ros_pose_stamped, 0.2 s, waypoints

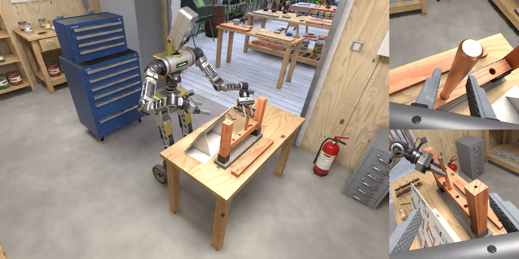R 547 -255 1145, 39 83 -40, 91 -42 0, 100. L 651 96 985, 61 -44 -66, -58 -81 1, 37. Base. Camera 1294 -1167 1860, -54 60 -59, 73 68 2
right_pose: {position: {x: 0.5468, y: -0.2553, z: 1.1450}, orientation: {x: -0.706, y: -0.450, z: -0.461, w: 0.294}}
right_gripper: {position: 0.0999}
left_pose: {position: {x: 0.6510, y: 0.0965, z: 0.9848}, orientation: {x: 0.868, y: -0.279, z: 0.390, w: 0.130}}
left_gripper: {position: 0.0375}
base: {forward: 0.0000, left: 0.0000, turn_left: 0.000}

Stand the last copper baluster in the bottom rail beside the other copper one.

right_pose: {position: {x: 0.5469, y: -0.2548, z: 1.1440}, orientation: {x: -0.709, y: -0.451, z: -0.457, w: 0.293}}
left_pose: {position: {x: 0.6238, y: 0.1259, z: 1.0048}, orientation: {x: 0.866, y: -0.281, z: 0.394, w: 0.128}}
base: {forward: -0.0004, left: 0.0000, turn_left: 0.000}
